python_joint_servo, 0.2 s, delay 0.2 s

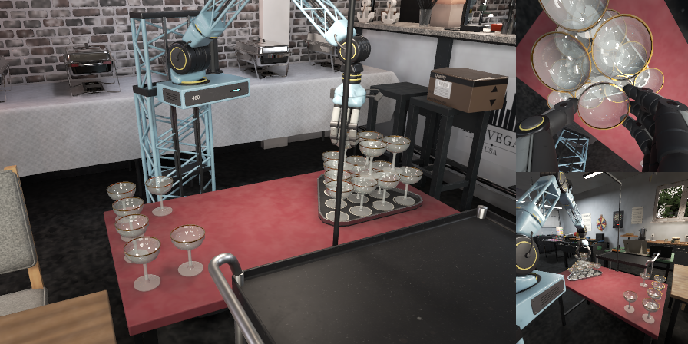R joints -13 42 -4 89 2 49 73, 791 135 240, 0 -2 -100, 44 -90 2, 81, tips 0 -50 176, 30 44 178, 0 54 178, -30 46 178. Torso joints 551. Base. Camera 1633 -997 689, -70 61 -39, 66 75 -1
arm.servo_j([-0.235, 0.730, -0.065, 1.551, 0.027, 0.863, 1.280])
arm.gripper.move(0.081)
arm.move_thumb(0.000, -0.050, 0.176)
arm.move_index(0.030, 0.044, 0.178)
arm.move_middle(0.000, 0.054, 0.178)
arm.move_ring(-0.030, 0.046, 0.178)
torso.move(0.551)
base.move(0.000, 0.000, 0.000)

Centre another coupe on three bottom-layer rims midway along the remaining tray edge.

arm.servo_j([-0.241, 0.744, -0.069, 1.552, 0.024, 0.845, 1.284])
arm.gripper.move(0.066)
arm.move_thumb(0.000, -0.042, 0.175)
arm.move_index(0.030, 0.041, 0.178)
arm.move_middle(0.000, 0.049, 0.178)
arm.move_ring(-0.030, 0.042, 0.178)
